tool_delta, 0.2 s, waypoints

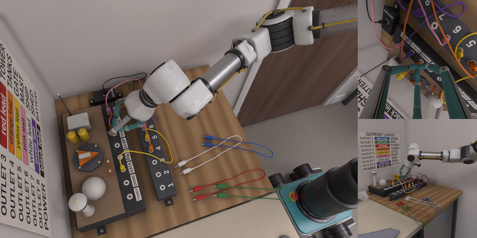R -164 711 381, -56 83 0, 40 28 -87, 0, tips 0 -6 198, 3 1 199, -7 3 198. Base. Camera 802, 4 86 51, 100 -5 0

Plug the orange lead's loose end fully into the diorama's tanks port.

R508502509500500500500t500504498i492495497m507497498 B500500500
